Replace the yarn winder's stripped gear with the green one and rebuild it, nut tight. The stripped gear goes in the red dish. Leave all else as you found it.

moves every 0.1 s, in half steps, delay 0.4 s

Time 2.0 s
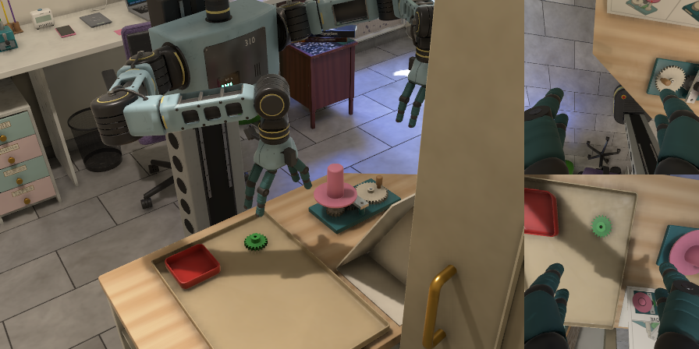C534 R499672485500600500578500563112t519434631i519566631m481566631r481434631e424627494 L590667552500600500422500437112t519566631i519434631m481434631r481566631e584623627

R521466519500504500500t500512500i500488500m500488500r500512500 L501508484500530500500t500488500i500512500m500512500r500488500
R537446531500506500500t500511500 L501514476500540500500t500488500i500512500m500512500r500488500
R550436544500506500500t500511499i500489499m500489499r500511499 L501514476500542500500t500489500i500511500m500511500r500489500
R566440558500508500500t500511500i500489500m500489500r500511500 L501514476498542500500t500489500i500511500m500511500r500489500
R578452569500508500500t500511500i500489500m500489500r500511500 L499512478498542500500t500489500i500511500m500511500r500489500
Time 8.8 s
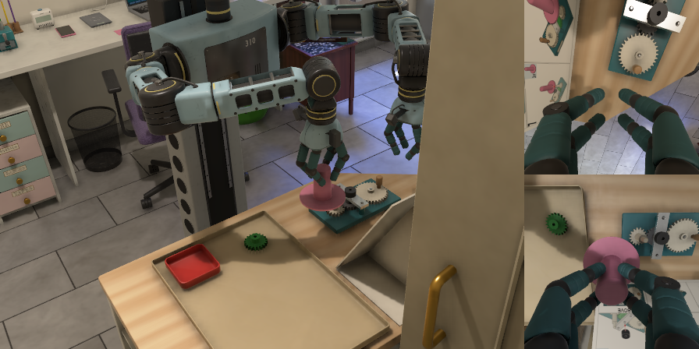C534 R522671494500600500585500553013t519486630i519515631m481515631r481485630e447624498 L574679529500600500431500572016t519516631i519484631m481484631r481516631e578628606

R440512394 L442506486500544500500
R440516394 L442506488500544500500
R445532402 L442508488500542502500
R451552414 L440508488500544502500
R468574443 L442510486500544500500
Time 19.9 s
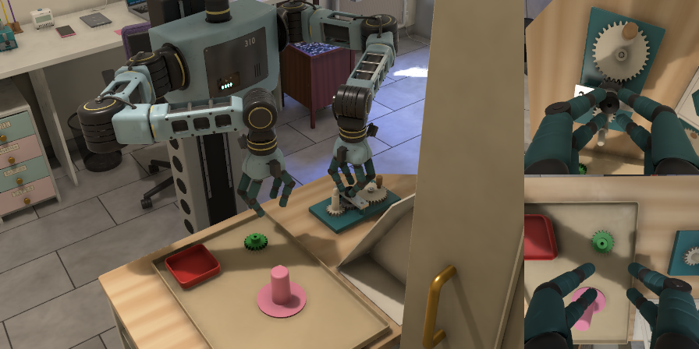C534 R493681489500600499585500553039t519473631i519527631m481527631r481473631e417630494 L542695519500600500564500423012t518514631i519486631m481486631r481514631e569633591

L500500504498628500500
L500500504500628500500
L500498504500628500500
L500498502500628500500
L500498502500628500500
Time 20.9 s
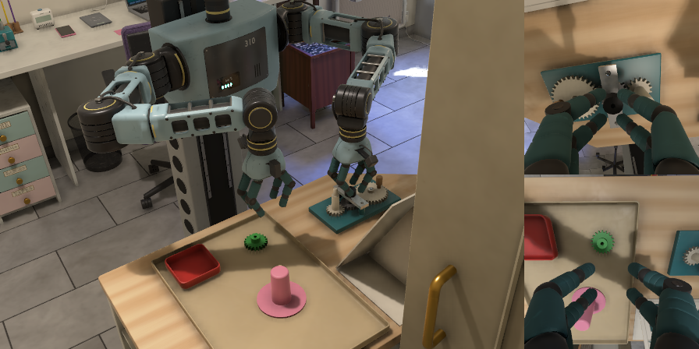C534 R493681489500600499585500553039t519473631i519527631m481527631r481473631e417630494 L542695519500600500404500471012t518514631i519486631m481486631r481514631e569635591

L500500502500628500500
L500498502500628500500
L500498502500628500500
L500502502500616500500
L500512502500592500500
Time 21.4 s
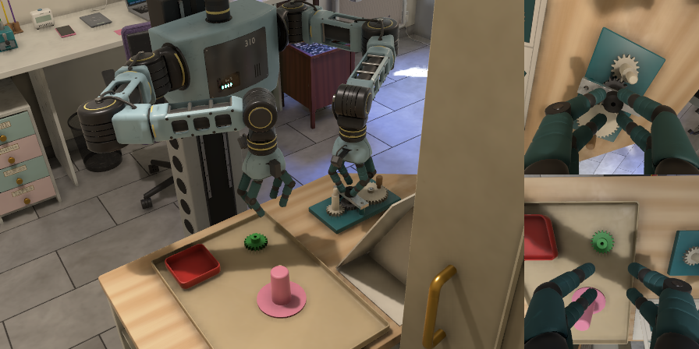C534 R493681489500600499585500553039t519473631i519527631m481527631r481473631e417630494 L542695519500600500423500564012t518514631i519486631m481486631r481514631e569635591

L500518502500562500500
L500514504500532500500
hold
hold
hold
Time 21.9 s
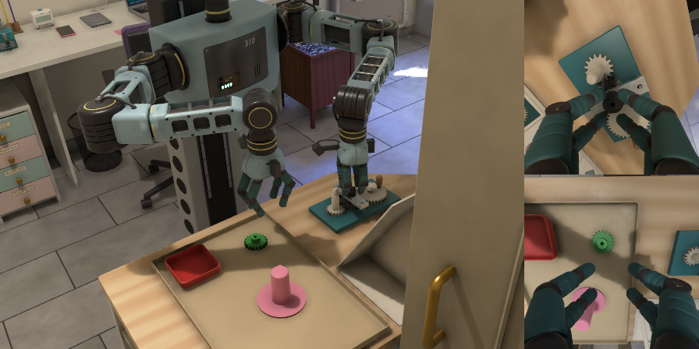C534 R493681489500600499585500553039t519473631i519527631m481527631r481473631e417630494 L542696519499600500494500600012t518514631i519486631m481486631r481514631e569636591

Lt500494500i500505500m500505500r500495500
hold
Lt500496500i500506500m500505500r500495500
Lt500501499i500500499m500505500r500495500
Lt500501499i500500499m500505500r500495500
Lt500498499i500503499m500503500r500497500
Lt500493498i500508498m500504498r500496498
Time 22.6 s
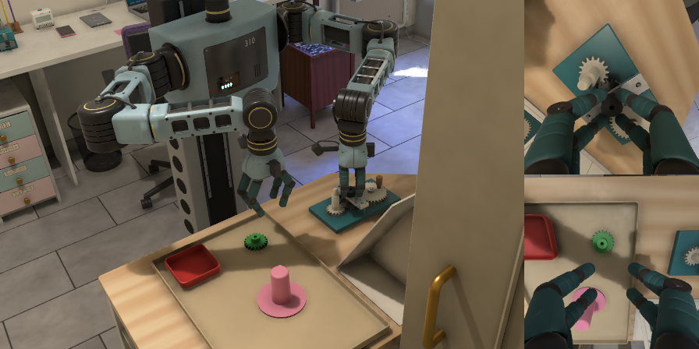C534 R493681489500600499585500553039t519473631i519527631m481527631r481473631e417630494 L542698519499600500508500600008t518512632i519488632m481489631r481511631e569637591

Lm500504497
L502498502500484500500
L502498502500440500500t500494498i500508497m500505497r500495497
L502498502500398500500t500493498i500509496m500506497r500494497
L502498502500374500500i500510496m500507497r500493497
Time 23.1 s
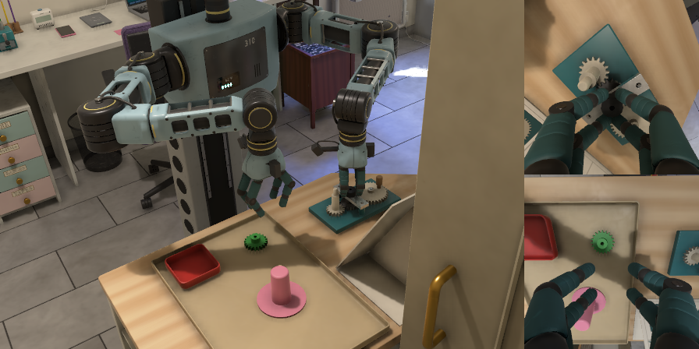C534 R493681489500600499585500553039t519473631i519527631m481527631r481473631e417630494 L542698519499600500508500600006t519511631i519489631m481493631r481507631e569637591

L502498502500366500500t500494497i500510495m500508496r500492496
L502498502500364500500t500494497i500510495m500510496r500491496
L502498502498362500500t499493497i500510495m500510495r500491495e500494498
L502498502498364500500r500490495
L500498502498364500500
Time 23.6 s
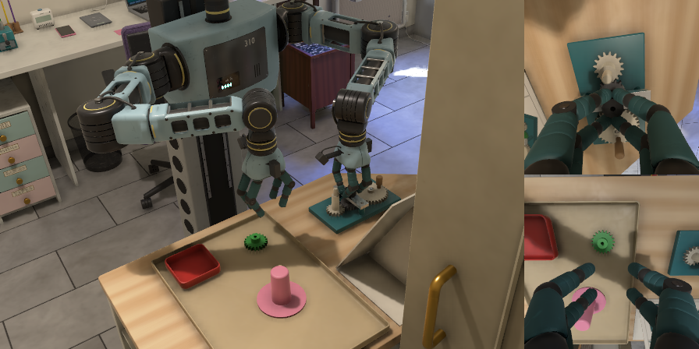C534 R493681489500600499585500553039t519473631i519527631m481527631r481473631e417630494 L542698519499600500450499587000t519508631i519493630m481494630r481506630e569637591

L500498502500364500500
L500498500500364500500
L500498500500364500500
L502498500500364500500
L502498498500364500500
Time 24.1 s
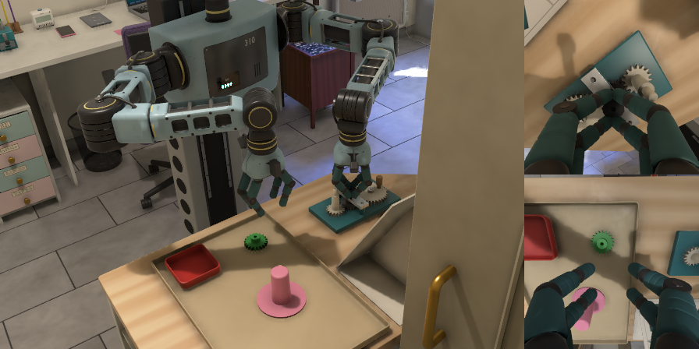C534 R493681490500600499585500553039t519473631i519527631m481527631r481473631e417629494 L542698520500600499400500500000t519507630i519494630m481497629r481504629e569636591

L502498498500364500500
L504498498500364498500
Re502500500 L504498500500364498500e496492496
L504498500500366500500
L504498500500366500500
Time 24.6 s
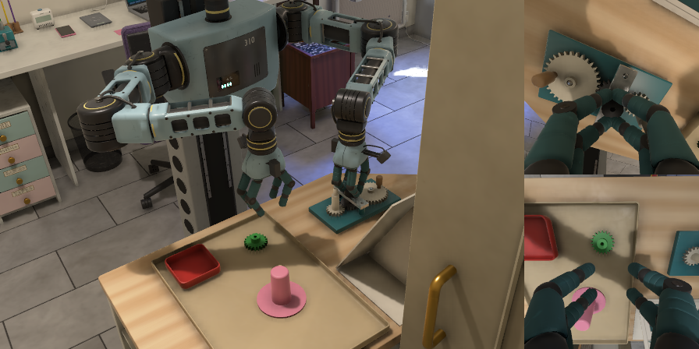C534 R493681490500600499585500553039t519473631i519527631m481527631r481473631e417629494 L542698520500600500450500413000t519507630i519494630m481496629r481504629e569636591

L504498500500364500500
L504498500500364500500
L504498500500364500500
L504498502500364500500
L504498502500364500500
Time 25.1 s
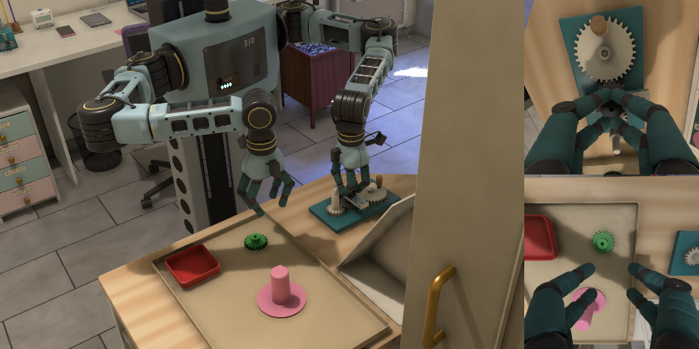C534 R493681489500600499585500553039t519473631i519527631m481527631r481473631e417629494 L542698519500600500549500413000t519506630i519493630m481495629r481503629e569635591

L504498502500364500500
L504498502500364500500
L504498502500382500500
L504498502500424500500e498494498
hold
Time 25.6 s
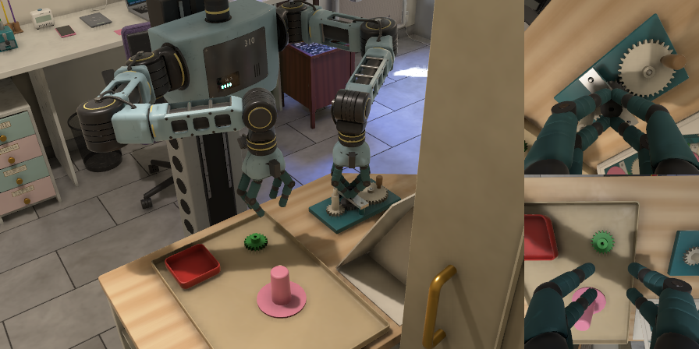C534 R493681489500600499585500553039t519473631i519527631m481527631r481473631e417629494 L542698519500600501600500499000t519506630i519493630m481494629r481503629e568635591

hold
hold
hold
L502500502500500500500
hold
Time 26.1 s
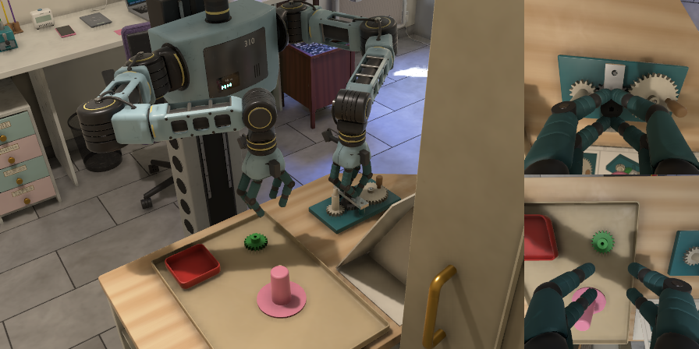C534 R493681489500600499585500553039t519473631i519527631m481527631r481473631e417630494 L542698519499600501580500559000t519506630i519493630m481495629r481503629e568634591

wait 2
Lt500495498r500494497
Lt500498499i500506497m500504498r500498499
Lt500504500i500498500m500496501r500506501
Lt499508501i500494501m500490502r500512502
Lt499508501i500493501m500488502r500513502
Lt499507501i500493501m500489502r500512502
L500496504500506500500t500503501m500496501r500505501
L500486504498520498500t500500501i500497500r500501500
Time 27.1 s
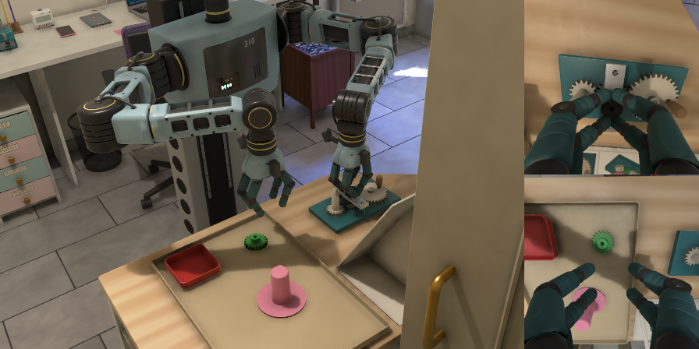C534 R493681489500600499585500553039t519473631i519527631m481527631r481473631e417630494 L542698519499600501580500560000t519508630i519492630m481494629r481505629e568634591

L500478504498540498500t500499500i500501500m500502500r500498500
L500480502498574500500
L500490502500602500500
L500498502500620500500m500501500r500499500
L500500502500626500500r500499500
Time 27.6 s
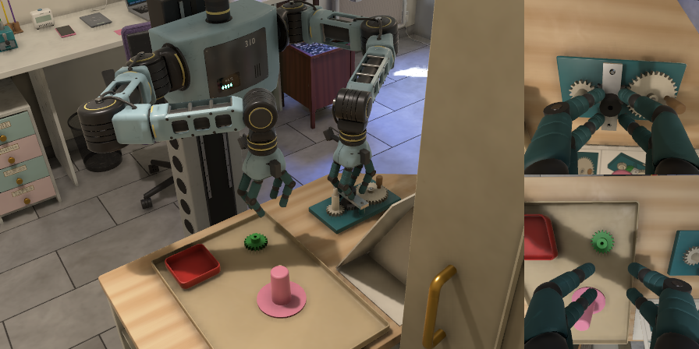C534 R493681489500600499585500553039t519473631i519527631m481527631r481473631e417630494 L542697519500600501582500557015t518515631i519484631m481483632r481517631e569634591

L500498504500628500500
L500498504500628500500
L500498504500628498500
L500500502500628498500
L500500502500628500500
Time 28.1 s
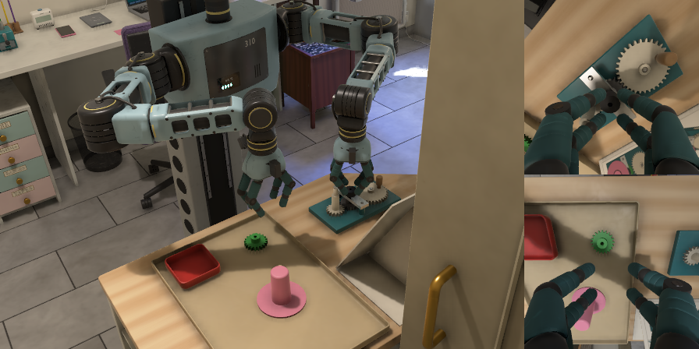C534 R493681489500600499585500553039t519473631i519527631m481527631r481473631e417630494 L542695519500600500597500476012t518514631i519486631m481485631r481514631e569634591

L500500502500628500500
L500498504500628500500
L500498504500628500500
L500498504500628500500
L500500502500628500500
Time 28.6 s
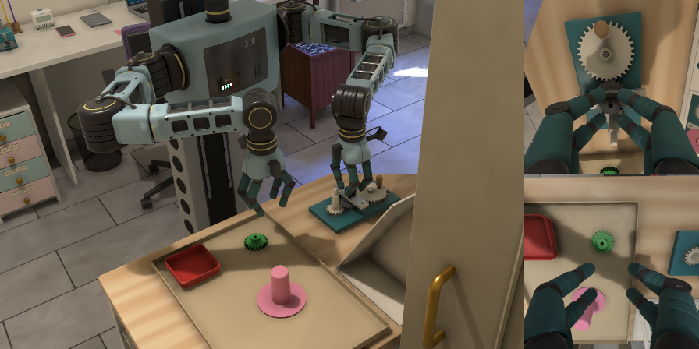C534 R493681489500600499585500553039t519473631i519527631m481527631r481473631e417630494 L542695519500600500533500406012t518514631i519486631m481485631r481514631e569634591

L500500502498628500500
L500498502500628500500
L500498504500628500500
L500498504500628500500
L500500502500628500500
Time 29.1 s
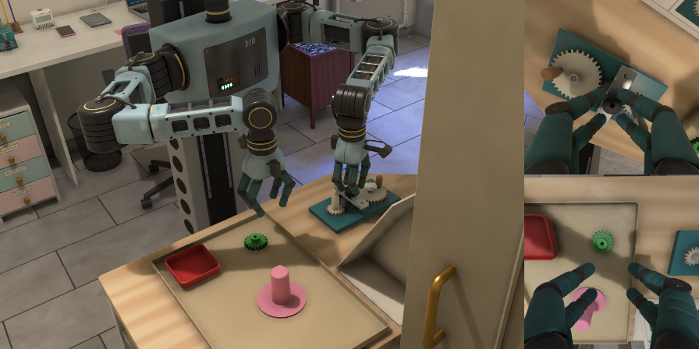C534 R493681489500600499585500553039t519473631i519527631m481527631r481473631e417630494 L542695519501600500440500420012t518514631i519486631m481486631r481514631e569635591

L500500502500628500500
L500500502500628500500
L500498504500628502500
L500498504500628502500
L500498502500628500500
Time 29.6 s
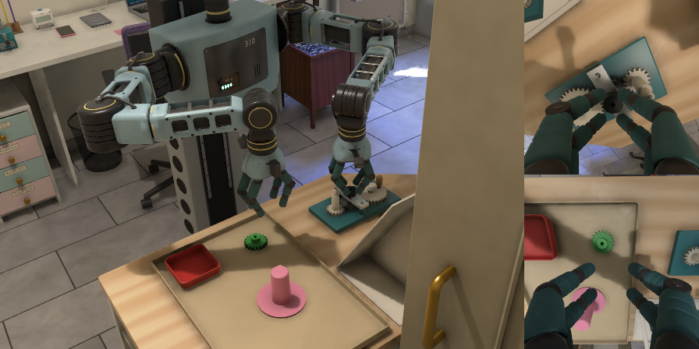C534 R493681489500600499585500553039t519473631i519527631m481527631r481473631e417630494 L542695519500600500400500497012t518514631i519486631m481486631r481514631e569636591

L500500502500628500500
L500502502500620500500
L500510502500596500500
L500516502500568500500
L500514502500538500500
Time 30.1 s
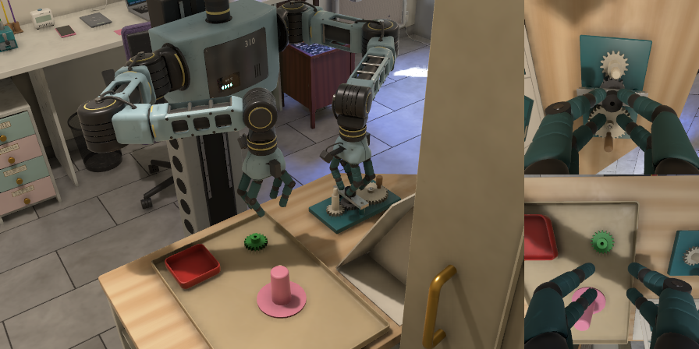C534 R493681489500600499585500553039t519473631i519527631m481527631r481473631e417630494 L542695519500600500450500587012t518514631i519486631m481486631r481514631e569636591

hold
hold
hold
Lt500499500i500502500m500502500r500499500
Lt500495500i500506500m500506500r500495500
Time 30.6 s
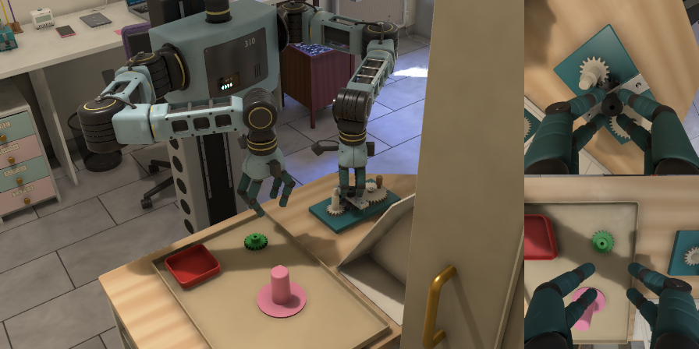C534 R493681489500600499585500553039t519473631i519527631m481527631r481473631e417630494 L542697519500600500506500600012t518514631i519486631m481486631r481514631e569638591

hold
Lt501500500i500506500m500506500r500495500
Lt500501499i500500499m500506499r500495500
Lr500495500
Lt500498500i500504499m500501500r500499500
Lt500495498i500509497m500505497r500495497
Lr500496497
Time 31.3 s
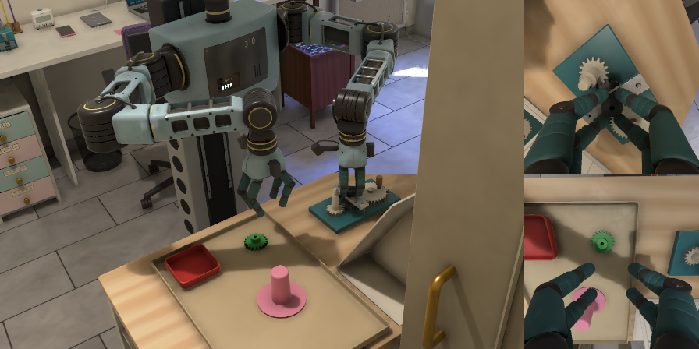C534 R493681489500600499585500553039t519473631i519527631m481527631r481473631e417630494 L542698519500600500508500600007t518512632i519489632m481490632r481510631e569638591

L502498504500472500500
L502498504500426500500t500496499i500508497m500505498r500495498e500494500
L502498504500388500500i500509497m500507498r500494498
L502498504500370500500t500496499i500509496m500508497r500493497
L502498504500364500500t500495499i500509496m500509496r500492497
L502498504498364500500t500495498i500510495m500510495r500491496
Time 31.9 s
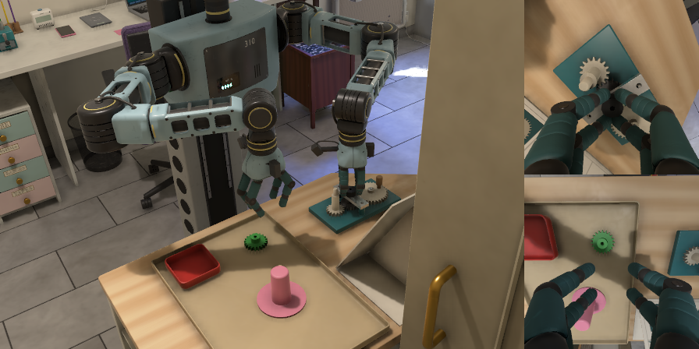C534 R493681489500600499585500553039t519473631i519527631m481527631r481473631e417630494 L542698519500600500504500600004t519511630i519491631m481494630r481507630e569638591

L500498504498364500500t499494498i500511495m500511495r500490495
L500498504498364500500
L500498504500364500500m500511495r500489495
L500498502500364500500
L500498502500364500500
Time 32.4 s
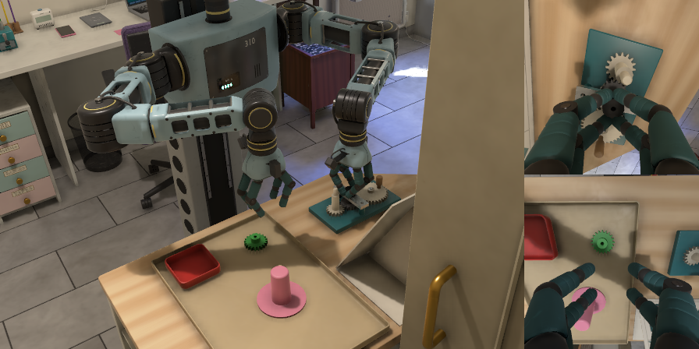C534 R493681489500600499585500553039t519473631i519527631m481527631r481473631e417629494 L542698519499600500422500562000t519509630i519494630m481495630r481507630e569637591

L500498502500364500500
L500498500500364500500e498494496
L500498500500364500500
L502498500500364498500
L502498498500364498500
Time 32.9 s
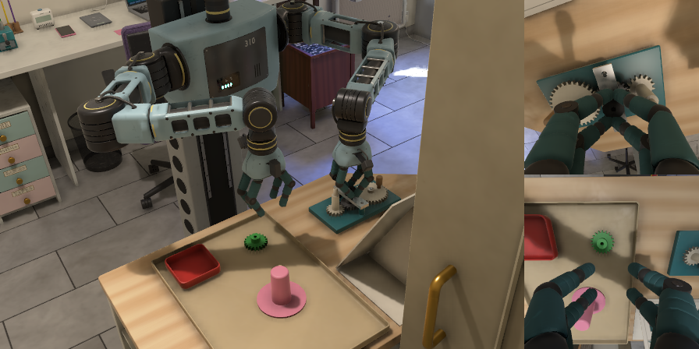C534 R493681489500600499585500553039t519473631i519527631m481527631r481473631e417630494 L542698520500600500404500473000t519508630i519495630m481497630r481505630e569637591

L502498498498364500500
L504498500498364500500
L504498500498364500500
L504498500500364500500
L504498500500364500500
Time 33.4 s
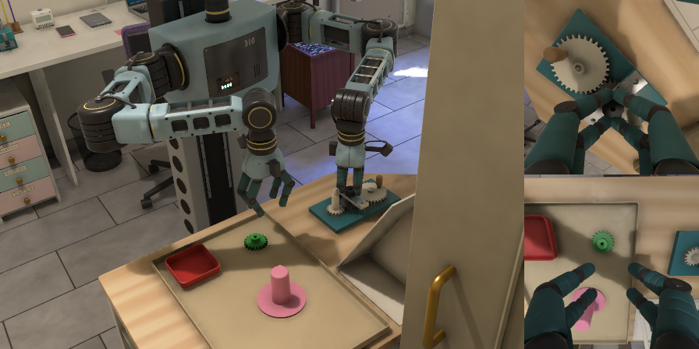C534 R493681489500600499585500553039t519473631i519527631m481527631r481473631e417630494 L542698520500600500485500401000t519508630i519495630m481496630r481504630e569636591

L504498500500364500500
L506498502500364500500
L506498502500366500500
Re500500500 L506500502500364500500e498492498
L504500502500364500500
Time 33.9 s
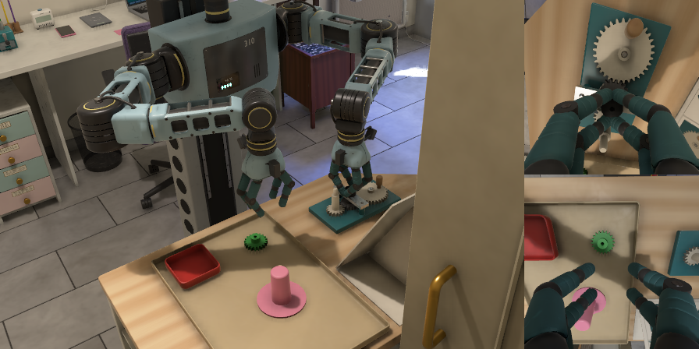C534 R493681489500600499585500553039t519473631i519527631m481527631r481473631e417630494 L542698520500600500578500437000t519508630i519494631m481495631r481504629e569636591

L504498502500392500500
L504498502500438500500
hold
hold
hold
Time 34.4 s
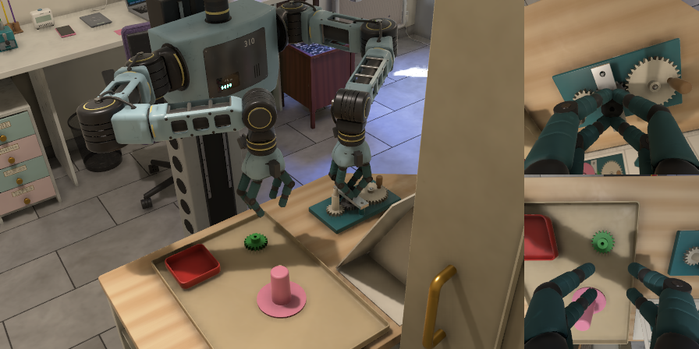C534 R493681489500600499585500553039t519473631i519527631m481527631r481473631e417629494 L542698519500600501593500536000t519507630i519494631m481495631r481503629e569635591

L500500502500500500500
hold
hold
L502498504
hold
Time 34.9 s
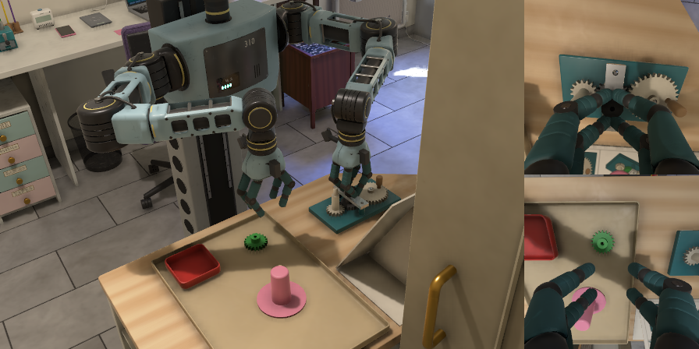C534 R493681489500600499585500553039t519473631i519527631m481527631r481473631e417629494 L542698519500600501580500560000t519508630i519494631m481495631r481503629e569635591

L500500502
Lm500509495r500492496
Lt500495498i500512495m500510495r500493496
Lm500509495
Li500511495m500507496r500495497
Lt500498499i500505497m500501498r500501498
Lt499503501i500496500m500491501r500509501
Lt499506501i500492500m500485502r500514502
Lt499506501i500491501m500485502r500514503
Lt500506501i500492501m500491501
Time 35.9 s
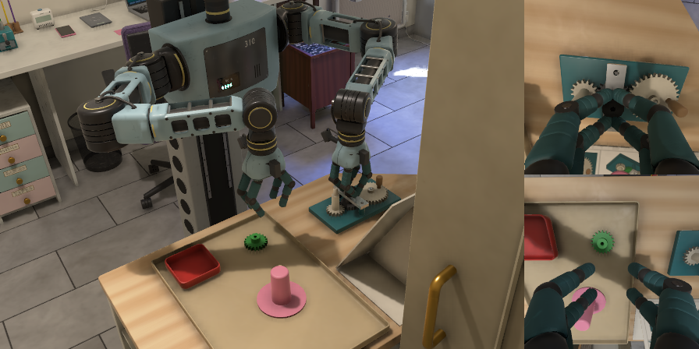C534 R493681489500600499585500553039t519473631i519527631m481527631r481473631e417629494 L541698519499600501580500560000t519508630i519495631m481496630r481504629e568635590

L502496504500504500500i500496500m500498500r500504501
L502488504500520500500t500501500i500499500r500499500
L504482504498544500500t500499500i500501500m500502500
L502484504498578500500m500502500r500497500
L502492504500606500500m500502500
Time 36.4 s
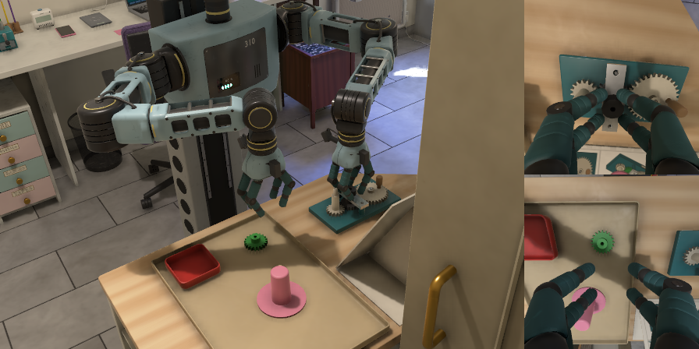C534 R493681489500600499585500553039t519473631i519527631m481527631r481473631e417629494 L542698519500600501580500560011t518514631i519486631m481482631r481518631e568635590

L500498504500622500500m500502500r500498500
L500500502500626500500
L500498502500626498500
L500498504500628498500r500499500
L500498504500628500500m500501500r500499500
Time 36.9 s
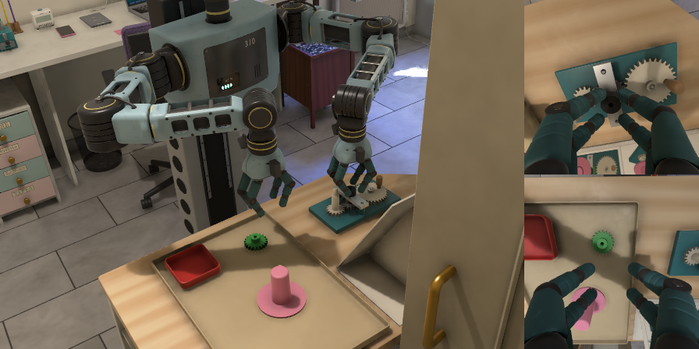C534 R493681489500600499585500553039t519473631i519527631m481527631r481473631e417629494 L542695519500600500598500522012t519514631i519486631m481484631r481516631e569634591

L500500504500628500500
L500500502500628500500
L500498502500628500500
L500498502500628500500
L500498504498628500500
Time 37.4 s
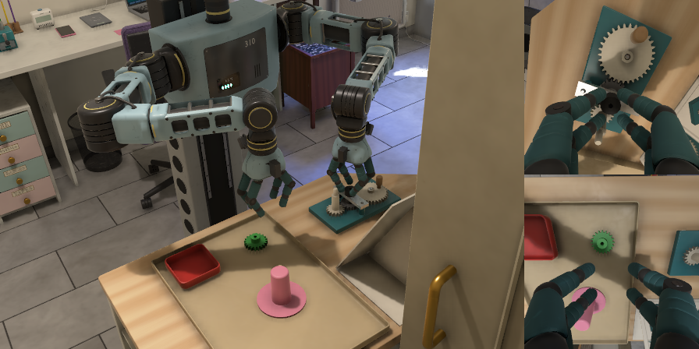C534 R493681489500600499585500553039t519473631i519527631m481527631r481473631e417629494 L542695520501600501579500439012t519514631i519486631m481485631r481515631e569635591

L500500504498628500500
L500500504500628500500
L500500502500628500500
L500498502500628500500
L500498502500628500500
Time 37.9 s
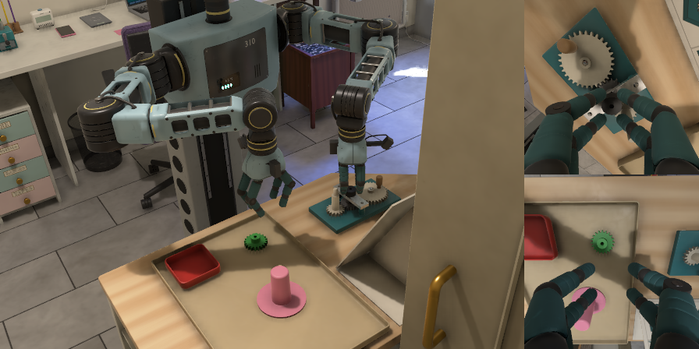C534 R493681489500600499585500553039t519473631i519527631m481527631r481473631e417629494 L542695519500600500483500402012t519514631i519486631m481486631r481514631e569636591

L500498504500628500500
L500500502500628500500
L500500502500628500500
L500498502500626500500
L500498504500626502500
